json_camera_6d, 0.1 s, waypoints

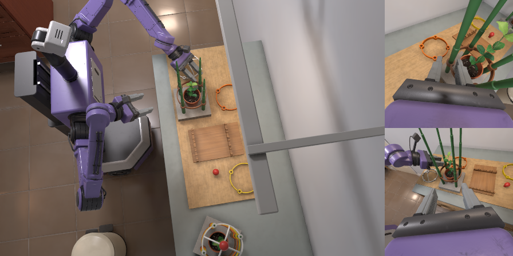R -186 -96 1258, 68 -27 68, 57 78 -26, 60. L 19 -236 1455, 66 66 36, -62 75 -22, 33. Base. Camera 1477, -2 -30 -95
{"right": {"position": [-0.186, -0.096, 1.258], "rotation": [0.466, -0.564, -0.682, 0.567, 0.782, -0.259], "gripper": 0.060}, "left": {"position": [0.019, -0.236, 1.455], "rotation": [0.413, 0.079, -0.907, -0.623, 0.751, -0.218], "gripper": 0.033}, "base": [0.000, 0.000, 0.000]}

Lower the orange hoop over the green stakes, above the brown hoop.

{"right": {"position": [-0.186, -0.097, 1.259], "rotation": [0.460, -0.570, -0.681, 0.566, 0.779, -0.270], "gripper": 0.060}, "left": {"position": [0.024, -0.267, 1.464], "rotation": [0.415, 0.081, -0.906, -0.624, 0.750, -0.219], "gripper": 0.033}, "base": [0.000, 0.000, 0.001]}
